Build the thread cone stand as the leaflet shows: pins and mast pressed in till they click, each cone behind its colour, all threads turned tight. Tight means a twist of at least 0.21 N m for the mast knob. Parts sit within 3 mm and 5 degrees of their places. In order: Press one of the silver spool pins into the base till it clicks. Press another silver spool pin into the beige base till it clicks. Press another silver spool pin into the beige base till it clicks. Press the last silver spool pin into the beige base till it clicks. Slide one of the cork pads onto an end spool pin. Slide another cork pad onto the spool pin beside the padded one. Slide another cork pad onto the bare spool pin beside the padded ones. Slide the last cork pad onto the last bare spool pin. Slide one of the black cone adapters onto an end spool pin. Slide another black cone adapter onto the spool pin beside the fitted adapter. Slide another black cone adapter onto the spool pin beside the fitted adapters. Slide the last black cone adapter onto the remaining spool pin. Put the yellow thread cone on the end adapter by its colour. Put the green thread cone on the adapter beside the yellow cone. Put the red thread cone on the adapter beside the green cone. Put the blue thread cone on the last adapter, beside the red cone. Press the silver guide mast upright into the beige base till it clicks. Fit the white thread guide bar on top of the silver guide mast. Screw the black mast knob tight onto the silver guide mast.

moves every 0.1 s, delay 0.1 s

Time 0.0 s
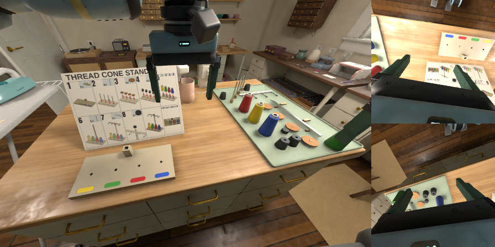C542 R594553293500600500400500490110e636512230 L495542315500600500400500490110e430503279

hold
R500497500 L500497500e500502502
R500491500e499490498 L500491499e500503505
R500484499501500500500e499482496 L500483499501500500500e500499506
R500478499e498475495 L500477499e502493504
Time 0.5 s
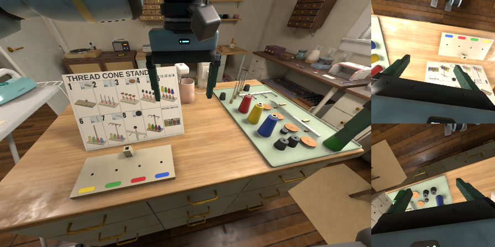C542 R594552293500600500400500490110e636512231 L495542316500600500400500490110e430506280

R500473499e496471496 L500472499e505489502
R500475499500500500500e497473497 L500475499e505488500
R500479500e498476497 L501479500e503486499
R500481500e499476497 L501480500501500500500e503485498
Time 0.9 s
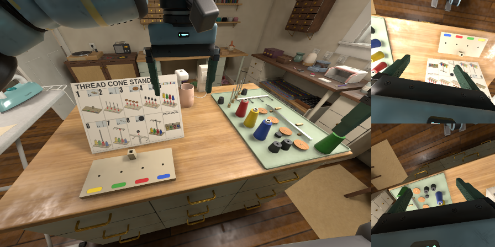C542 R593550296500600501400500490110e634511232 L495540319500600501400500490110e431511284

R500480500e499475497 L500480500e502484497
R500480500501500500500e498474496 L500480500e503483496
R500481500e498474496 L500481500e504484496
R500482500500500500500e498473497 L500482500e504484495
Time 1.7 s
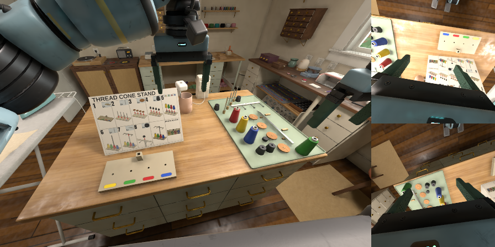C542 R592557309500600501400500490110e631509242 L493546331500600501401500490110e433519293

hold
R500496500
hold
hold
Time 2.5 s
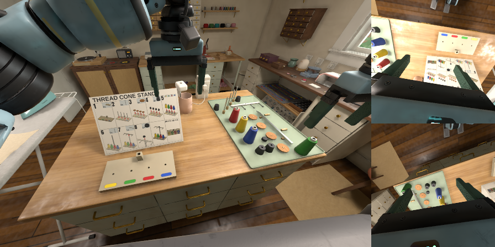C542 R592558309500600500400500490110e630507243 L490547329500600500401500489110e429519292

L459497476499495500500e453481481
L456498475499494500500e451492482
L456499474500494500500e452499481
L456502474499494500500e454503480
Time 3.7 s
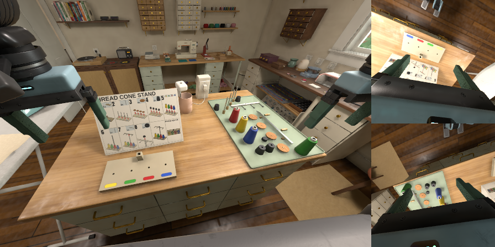C542 R592558309500600500400500490110e630507243 L433554297500600500406500465110e372521261

L458516476499494500500
L458516476499494500500
L458515476500495500500
L458515476500495501500
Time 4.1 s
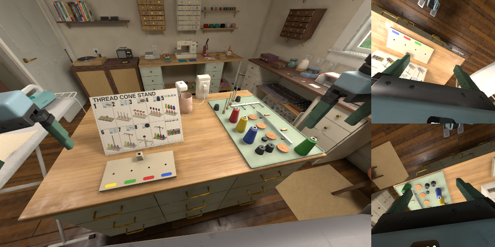C542 R592558309500600500400500490110e630507243 L414562286500600500410500457110e359531244

L459515477500495501500
L461514479500495500500
L469512482500496500500
L478508487499497500500
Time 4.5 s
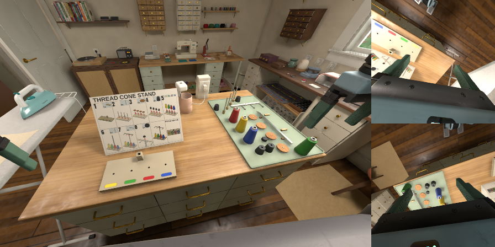C542 R592558309500600500400500490110e630507243 L397568276501600500413501450110e352542223

L487504493
hold
L500500500500500501500
hold
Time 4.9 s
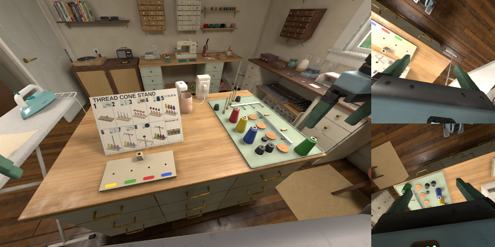C542 R592558309500600500400500490110e630507243 L392570273500600500414500448110e352546215

L500500500
B500499503
B501495510
B502490519
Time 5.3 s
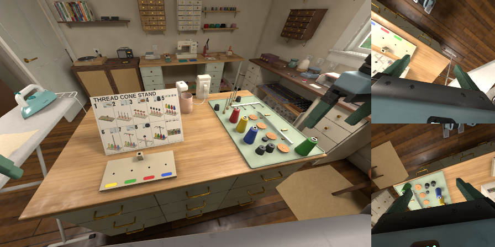C542 R592558309500600500400500490110e631507242 L392570273500600500414500448110e352546216

B503484529
B504480538
B506476546
B507472553
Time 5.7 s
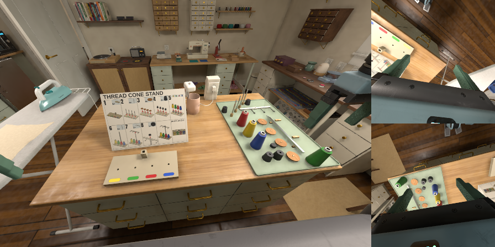C542 R592558309500600500400500490110e630507240 L392570273500600500414500448110e350546218

B507469559
B508467564
B509466567
B509465568
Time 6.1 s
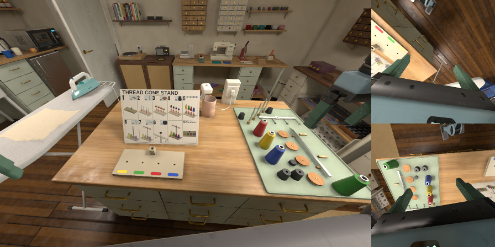C542 R592558309500600500400500490110e629507239 L392570273500600500414500448110e350546219

B509465569
B509465568
B508466566
B508468562
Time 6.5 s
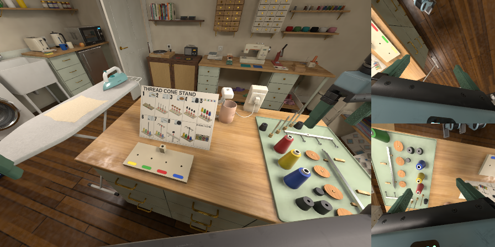C542 R592558309500600500400500490110e629507239 L392570273500600500414500448110e350546219

B507471557
B506474550
B505478543
B504482535
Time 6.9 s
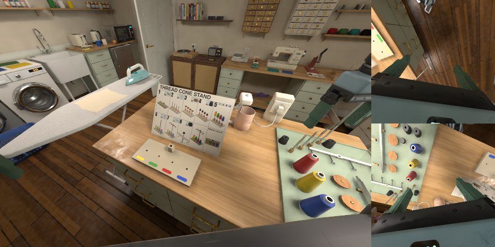C542 R592558309500600500400500490110e629507240 L392570273500600500414500448110e350546218

B503486526
B502491517
hold
hold
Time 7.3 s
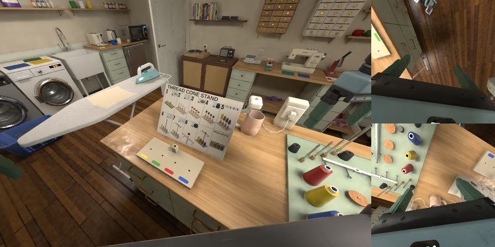C542 R592558309500600500400500490110e630507242 L392570273500600500414500448110e351546216

hold
hold
hold
hold
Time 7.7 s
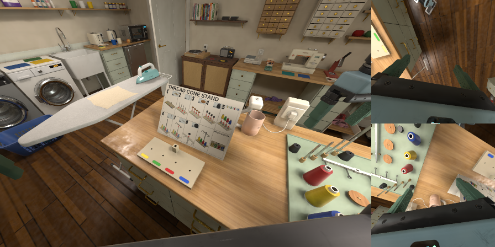C542 R592558309500600500400500490110e630507243 L392570273500600500414500448110e352546216

hold
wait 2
R502500502501501500500
R505499506503503500500
R509499511505505500500
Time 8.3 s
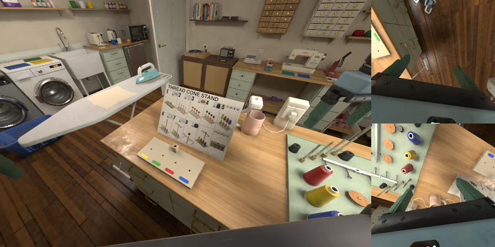C542 R592558310500600500400500491110e631507243 L392570273500600500414500448110e352546216

R514498515508507500500e502502495
R518497519511509500500e503503492
R523495523513511500500e505506492
R529493526514513500500e505507492
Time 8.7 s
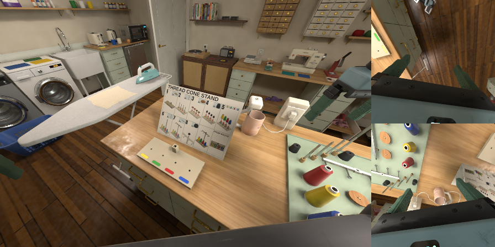C542 R598557316501599512400501501110e632508240 L392570273500600500414500448110e352546216

R535491528516515500500e506507490
R540490529518516500500e507509489
R546487530520517500500e507510488
R552487530522518499500e507513489
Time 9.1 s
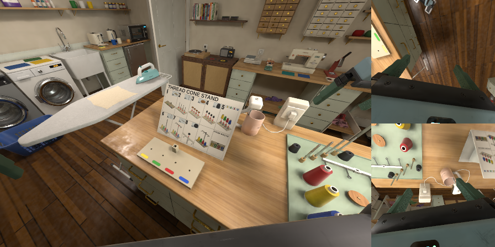C542 R613553328506594535403497523110e634512237 L392570273500600500414500448110e352546216

R557484528523518499500e507514488
R562482525524518499500
R566480522524518498500
R567480518525517497500
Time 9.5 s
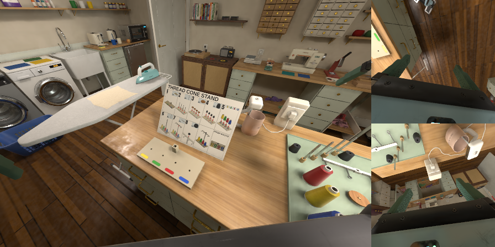C542 R638546340520577560413486546110e638518232 L392570273500600500414500448110e352546216

R567480514525515496500
R566481510524514496500
R563483507524512495500e506520496
R558486505523509493500e506522497
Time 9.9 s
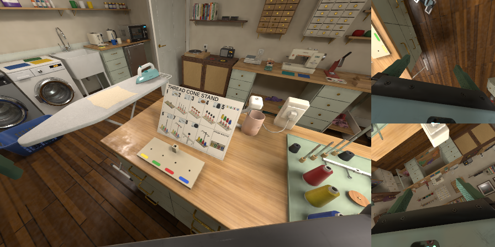C542 R668538346539550577424470558110e640526229 L392570273500600500414500448110e352546216

R552489503521506492500e505522500
R544491503519504492500e504522502
R535495504517501491500e504521506
R526498506514497490500e503520507
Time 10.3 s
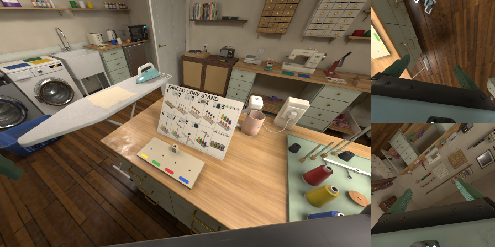C542 R692533347551520584426460555110e643536229 L392570273500600500414500448110e351546216

R516503509511494490500
R508507512508492491500
R500511515505489491500
R493516517502487490500
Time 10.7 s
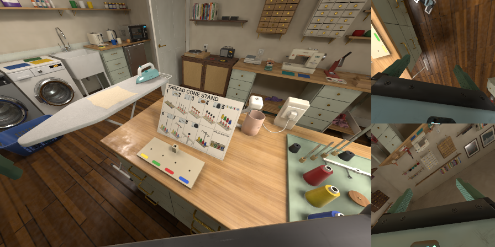C542 R700534351546497589417463541110e643544232 L392570273500600500414500448110e351546216

R488519517498486491500
R484523517495486492500e498508515 Le500499500
R481530516491485493500e498509515
R479531515488483493500
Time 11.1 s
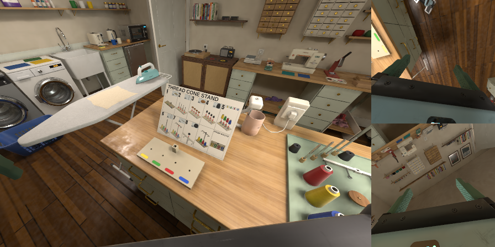C542 R696542358527494596406475524110e643548238 L392570273500600500414500448110e352546216

R481536511485485493500
R484535507484487494500e498501514
R487534503483489495500e498498514
R491532498482491496500e498496513
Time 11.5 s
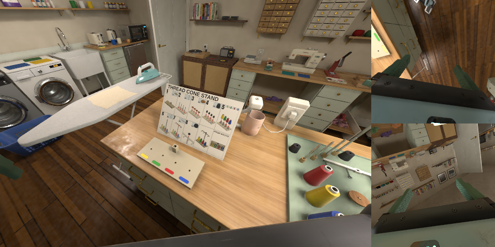C542 R687557364503513599401488505110e642551246 L392570273500600500414500448110e352546216

R495533494481493496500e498495511
R499529491481495496500e498493510
R504525487481497496500
R506522485481498497500
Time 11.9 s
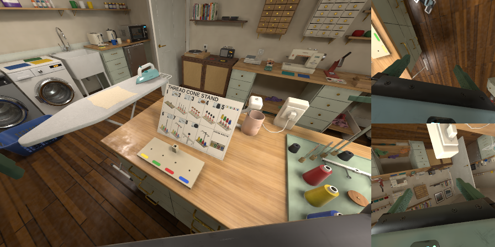C542 R684571362494540592400494496110e641549251 L392570273500600500414500448110e352546216

R508519483482500497500
R509515483484501497500
R510511483485502497500
R510508483487502498500e498491505
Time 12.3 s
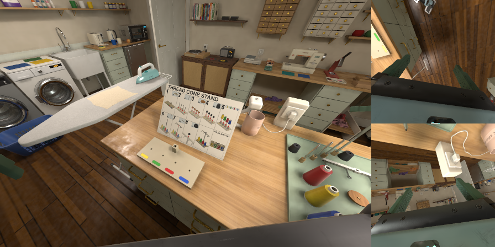C542 R687579355495562578400497496110e640547254 L392570273500600500414500448110e352546216

R509506485489502498500
R508503488491502498500
R506503490493502499500
R504502493496502499500
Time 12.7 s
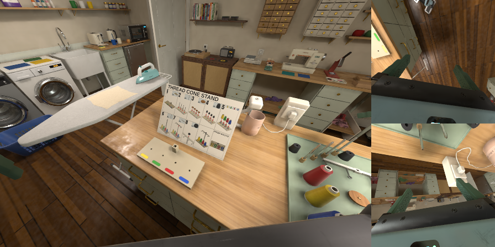C542 R691582348499575566400499500110e639543256 L392570273500600500414500448110e352545216

R502501496498501499500
R501500499499500500500
hold
hold
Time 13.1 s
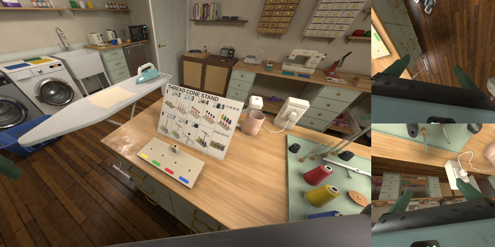C542 R692582346501578563400500502110e638543256 L392570273500600500414500448110e352545216

hold
R500503499
R500508499500500500460
R500523500500500500460
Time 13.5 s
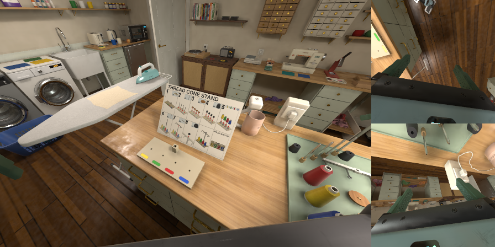C542 R692583346501578563400500501110e638543256 L392570273500600500414500448110e352545216

R500536500500500500460
R500535499500500500460
R500525500500500500460
R500512500500500500467
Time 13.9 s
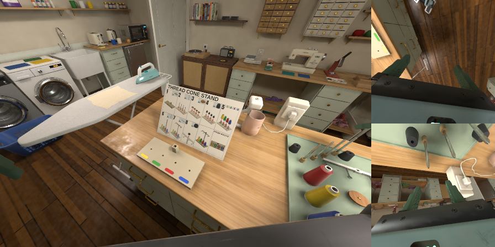C542 R692597346501578563400500501054e639547256 L392570273500600500414500448110e351545216

R500503500
hold
hold
hold
R501510500
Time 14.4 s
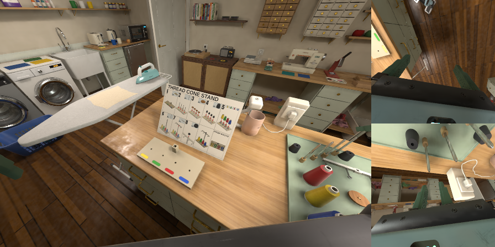C542 R693598346501578563400500502028e639548257 L392570273500600500414500448110e352545216

R502521501501500500500
R502530501
R501534500500500501500
R500532499
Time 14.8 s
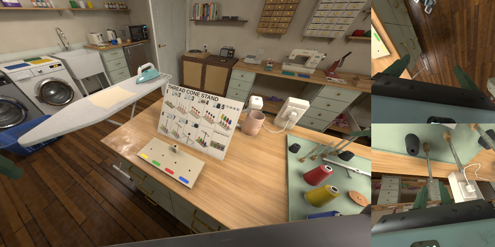C542 R693608346501578563400500502028e638551259 L392570273500600500414500448110e352545216

R499527500500500500472
R500516500
R500506500
hold
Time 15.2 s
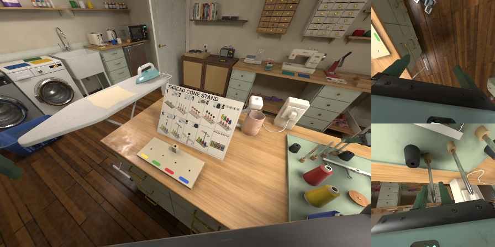C542 R693618346501578563400500502028e635557263 L392570273500600500414500448110e352545216

hold
hold
hold
hold
